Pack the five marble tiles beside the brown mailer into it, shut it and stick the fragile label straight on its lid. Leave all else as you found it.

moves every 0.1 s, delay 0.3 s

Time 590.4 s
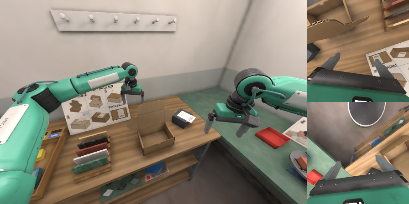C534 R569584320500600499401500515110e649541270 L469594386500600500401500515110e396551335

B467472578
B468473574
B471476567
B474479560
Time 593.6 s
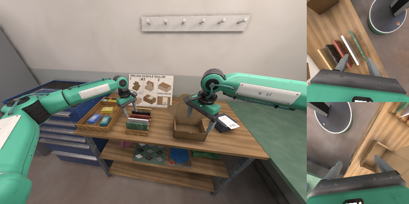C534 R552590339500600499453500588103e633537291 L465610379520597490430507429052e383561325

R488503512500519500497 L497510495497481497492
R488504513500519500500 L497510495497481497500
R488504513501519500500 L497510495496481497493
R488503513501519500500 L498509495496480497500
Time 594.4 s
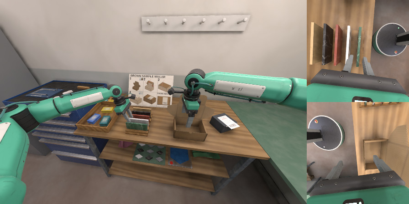C534 R542593351500600500507500600096e622535301 L462619376533594494480501402030e375565318

hold
hold
hold
R501498498
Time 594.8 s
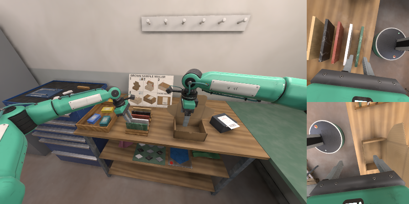C534 R541594352500600500514500599096e619535303 L462620376534594495487500401030e373566317

R501498497 L501498498
hold
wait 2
L499508498
L499517498
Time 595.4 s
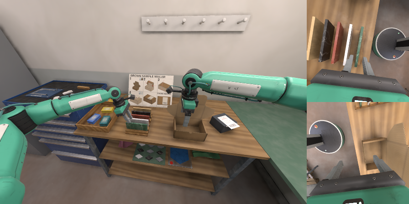C534 R541594352500600500514500599096e620535302 L462620376534594495486500401030e373566317

L499521498
L500519499
L500518499e503505502
L500516498e503504502
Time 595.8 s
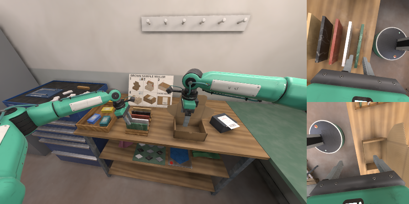C534 R541594352500600500514500599096e620535302 L462625375534594495486500401030e373568316

L501509499
hold
hold
L500499498500500500470
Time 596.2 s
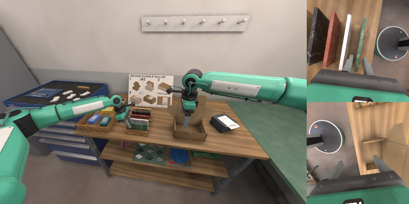C534 R541594352500600500514500599096e620535302 L462633375534594495486500401030e373570316

hold
hold
hold
hold
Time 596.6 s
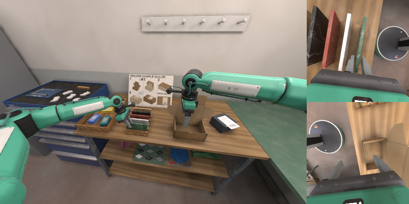C534 R541594352500600500514500599096e620535302 L462633375534594495486500401012e373571316

hold
R496500501499500501500 L501482498501500500500
R491501504497500501500 L502467498503500500500
R487501506496500501500 L504461497509500499500
R486501507495500500500 L505467496515500498500
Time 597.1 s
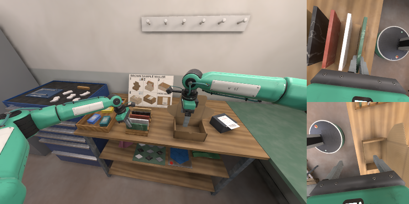C534 R541594352500600500514500599096e620535302 L461633375534594496486500401009e373571316

R485502508495500500500 L508474496517500497500
R485502508495500501500 L511479496518500496500e491493491
R486503508495500501500 L516484496518501497500
R486503508495500501500 L519486495518501497500
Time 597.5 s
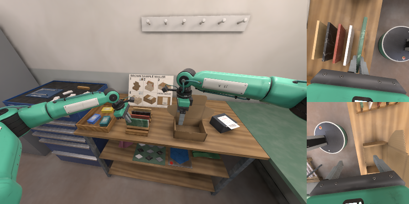C534 R535595355499600493514507599096e614537307 L463619374535593511487516402009e370566313

R485502508496500501500 L522489495518500497500
R485501508496500501500 L523492494518500497500
R485501508495500501500 L525492494518501497500
R485502508495500501500 L525492494517501497500
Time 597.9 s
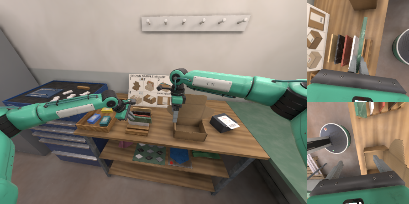C534 R528596359498599485514515598096e606539312 L470612373539586534488542410009e367564310

R485502508495500501500 L525492494518501497500
R485502508495500501500 L525492494518500497500
R485502508495500501500 L525492494518500497500e514526509
R486502507496500501500 L525491494518501497500e514534507
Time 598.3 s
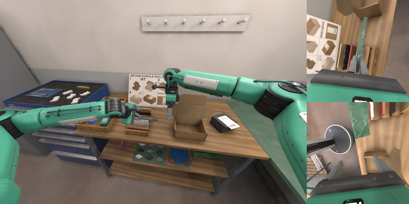C534 R522597363497598478513522597096e597541316 L480610371542573555489564424009e368567312

R487501507496500501500 L525492494518501497500e516537506
R487501506496500500500 L525491493519500497500e518537506
R489501506496500500500 L525490493519500497500e520540504
R491501504497500501500 L523491493517501497500e519539501
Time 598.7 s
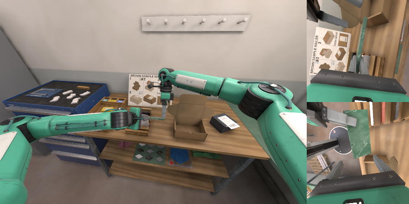C534 R515598367496596471513529595096e588544319 L490607370544555571491582443009e373577315

R495500502 L515494495511501498500e513526499
R499500499500500500500 Le505510499
L501497498501500499500
hold
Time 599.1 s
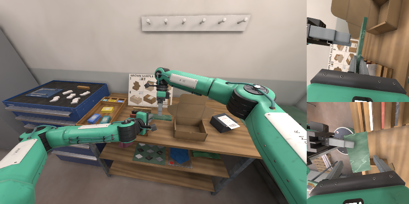C534 R510598370495594466513534593096e579546321 L499604367546534582495593464009e381593317

R501500498
R501507497500501500500
R500516494
R500519493500501500500
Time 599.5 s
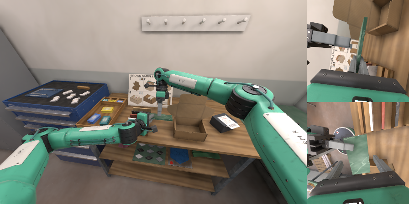C534 R510599370495594466513534593096e578546322 L500604367546532583495594466009e382595317

R500516493
R500509495e500502500
Re498499500
hold
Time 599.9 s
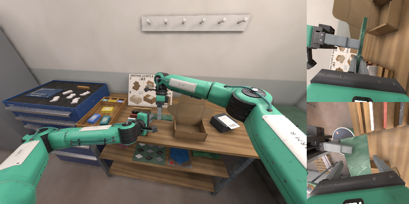C534 R510605368495594466514534593096e580549322 L500604367546533583495594466009e382595316

R501499498500500500460
R501499498500500500460
R501499498500500500460
R501499498500500501460
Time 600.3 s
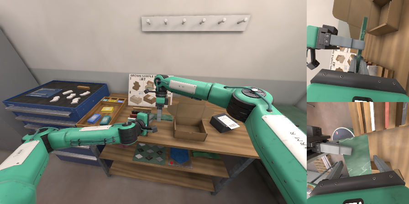C534 R510607368495594466514534593096e580549322 L500604367546533583495594466009e382595317

R501499498500500501490
R501499498500500500490
R501499499500500500490
hold
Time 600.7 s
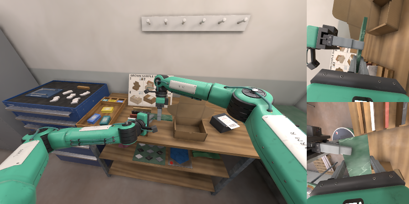C534 R510607368495594466514534593075e580549322 L500604367546533582495594466009e382595317

hold
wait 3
L501498499501500500521
hold
R501498498
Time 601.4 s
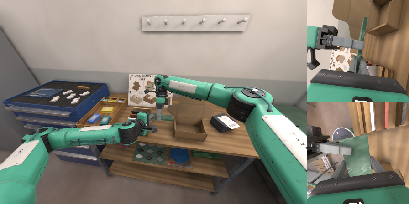C534 R510607368495594466514534593075e580549322 L500604367546533582495594466009e382595317

L501500498
R502497498 L500500498
R508498498 L496499499
R517498497 L491499500e492503492
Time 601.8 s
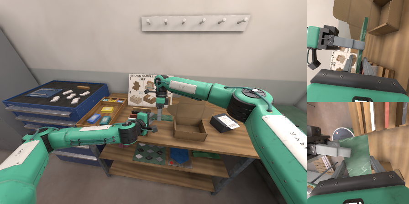C534 R510607367495594466514535593075e581549322 L500603367546532583495594466030e382595317

R528498495 L485499501e487508485
R533498494501500500500 L481500502499500500500e484508482
R529499495502500500500 L481503505492500501500e486502486
R521501496504500499500 L484507507486500502500e492498493
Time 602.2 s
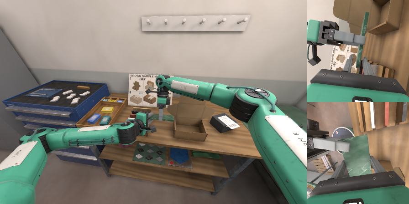C534 R513607367495594466514534593075e584549321 L498604367546532583495594466030e381596315

R519503497506499499500 L485509509483499503500e495495498
R522504497507499499500 L485510510482500503500e496490501
R525504497507500499500 L486508509481500503500e496485504
R525504496508500499500 L486508508481500503500e497484505
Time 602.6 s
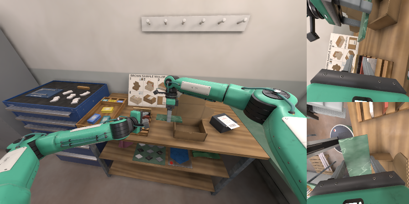C534 R524608366495595469515531594075e595548318 L490605370546541579494590457030e375597309

R525505497508500499500 L485508508482500503500e498485505
R524505499507500499500 L485508508482500502500e500487505
R524506501506500499500 L485508508482500503500
R524506503506500499500 L485507508482500503500
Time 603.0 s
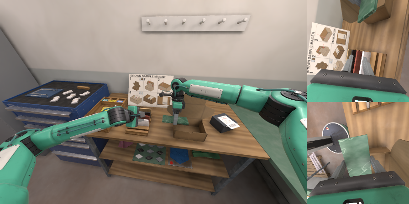C534 R534610365497598479514521597075e605547314 L483610374543563565490575434030e373592310

R524508505505500499500 L485507507482500503500
R523508506505500499500 L485506507482499503500
R521508507504500499500 L486507507482500503500
R521508508504500500500 L486507508481500503500
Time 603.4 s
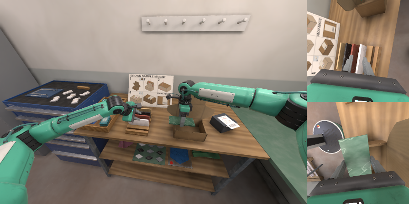C534 R544614366498599489514511598075e614547309 L477614378541579546488554417030e372587312

R520508508504500500500 L485506508482500503500
R519507506504500499500 L485505507482500503500
R516504505 L484505506482500503500
R512503504502500500500 L486505506483500502500
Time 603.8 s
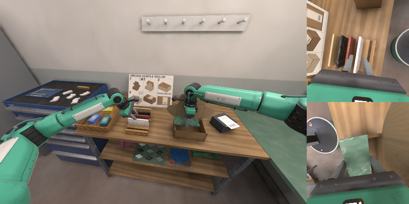C534 R553618369499600495514505599075e619549306 L470617382538590523487529405030e376585315

R507501502 L491503503490500502500
hold
hold
L500498499500499500500
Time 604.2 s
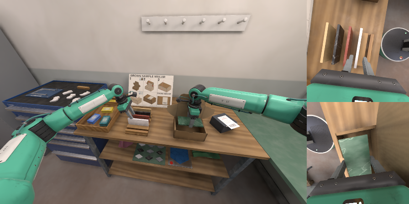C534 R560621372500600499514501599075e622551304 L464620385535594498486503401030e381584320

hold
L500499499500500500500
L500499499
hold
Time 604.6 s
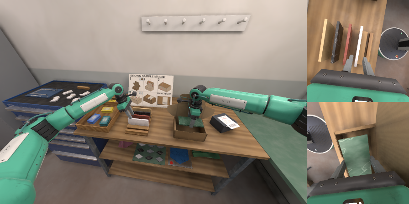C534 R560621372500600500514500599075e623551304 L463620385534594495486500401030e382584320

hold
R499497498
hold
hold
hold
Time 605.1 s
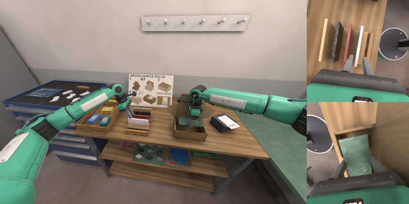C534 R560621372500600500514500599075e623551304 L463620386534594495486500401030e382584320

R501512501 L500506499e501499501
R502527502 L500513499
R502537501 L500515499
R501536501 L501514499
R500535499e494516505 L500513499
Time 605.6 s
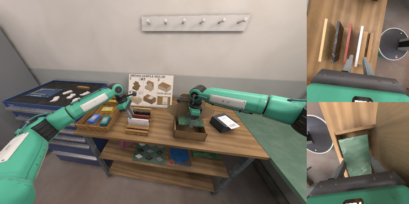C534 R560622372500600500514500599075e622551304 L463621386534594495486500401030e382584321

R501532498 L500514498
R501523498 L500513498
R500515499 L500511499
R500505500 L500506499
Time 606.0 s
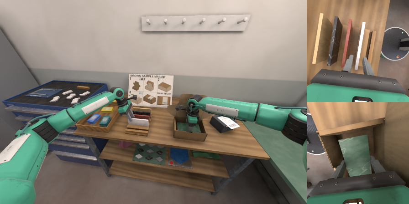C534 R560639373500600499514501599075e621559306 L463627386534594495486500401030e381586320

L500502498
R500498498
R500498498500500500510 L500499499500500500470
R500498499500500500509
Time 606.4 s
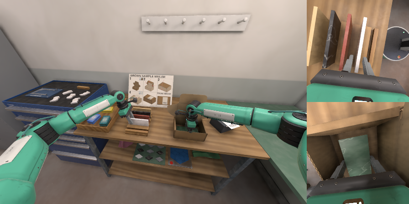C534 R561646373500600500514500599075e620563306 L463632386534594495486500401030e382588319

hold
hold
hold
hold
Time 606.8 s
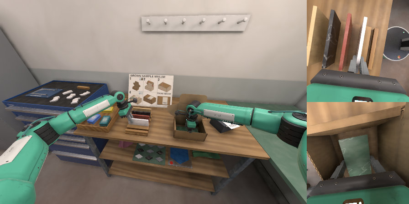C534 R561646373500600500514500599075e620563306 L463632386534594495486500401010e382588319

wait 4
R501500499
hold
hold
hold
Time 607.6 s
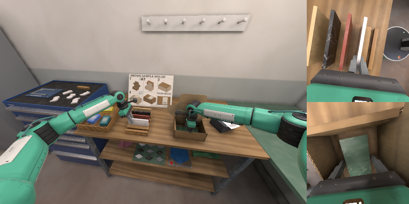C534 R561646373500600500514500599084e620563306 L463632386534594495486500401009e382588319

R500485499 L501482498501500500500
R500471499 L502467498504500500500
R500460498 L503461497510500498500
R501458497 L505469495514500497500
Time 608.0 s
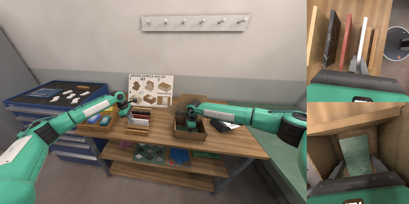C534 R561646373500600499514501599084e620563306 L463632386534594495487500401009e382588319

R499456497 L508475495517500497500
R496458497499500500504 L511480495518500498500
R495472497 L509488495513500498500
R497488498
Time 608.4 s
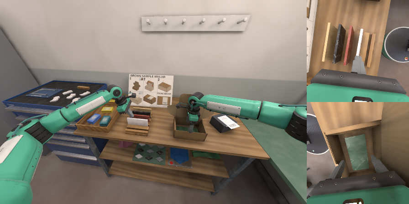C534 R561630373500600500514500599084e622556305 L464618385536593510487516402000e378584317

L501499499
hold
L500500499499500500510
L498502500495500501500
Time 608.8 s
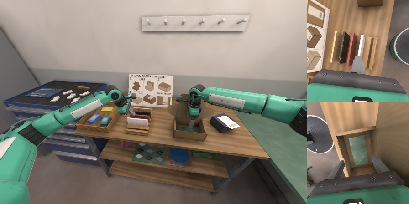C534 R559620372500600499514501599088e622551305 L467614384538589524487531406000e374584315

L495506502490500502520
L494508503486500502500
L494508503486500502510
L494508503486500502500
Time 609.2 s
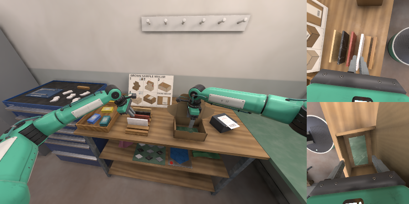C534 R559620372500600499514501599088e622551305 L466615384537591519487526404019e375584315

R500498498 L495507502487501502500
L497504501492500501500
hold
hold
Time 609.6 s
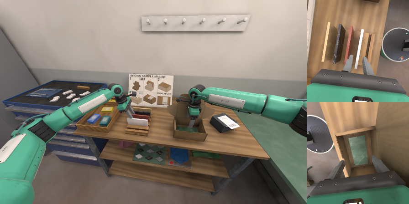C534 R559621372500600499514501599088e622551304 L464619386535594500487505401030e380584319

hold
R500499499500500500508 L500508499
L500517498
L500521498
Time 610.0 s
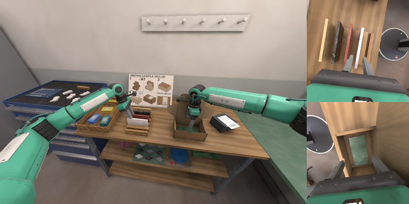C534 R559620372500600499514501599088e622551304 L463620386534594495487500401030e382584321

L500519499
L501517499
L500516498
L500509499
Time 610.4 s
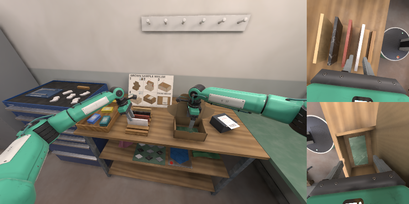C534 R559620372500600499514501599096e622551304 L463627386534594496487500401030e382587320

hold
L501499499
L501499498500500500470
hold
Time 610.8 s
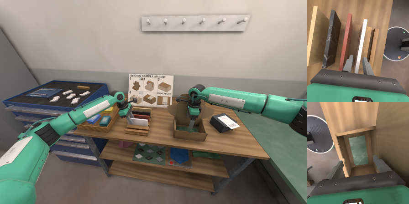C534 R559620372500600499514501599096e622551304 L463633386534594496487500401030e382590319

L500499499
hold
hold
hold
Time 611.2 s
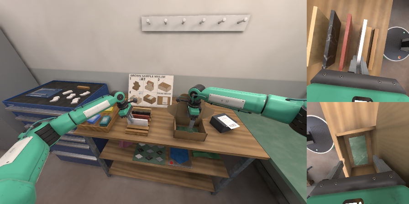C534 R559620372500600499514501599096e622551305 L463633386534594495486500401009e382590319

R496493496499500500500 L500483499501500500500
R490486493498500500500 L501467499503500500500e498486503
R486479490497500501500 L503461498510500499500e492484499
R484477488496500501500 L505467495515500498500
R483476489496500501500 L508474494517500497500
R482476489495500500500 L511478493518500496500
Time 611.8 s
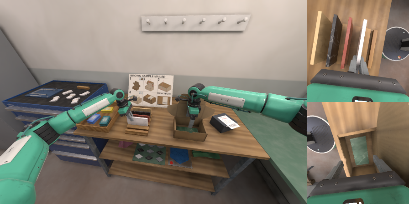C534 R557618371500600497514503599096e621549304 L463627386534594497486502401009e381587319

R482478490495500500500 L515484492518501496500
R480479491495500501500 L518487491518501497500
R477483494495500501500 L521490489518500497500
R475488498495500501500 L523492488517500497500
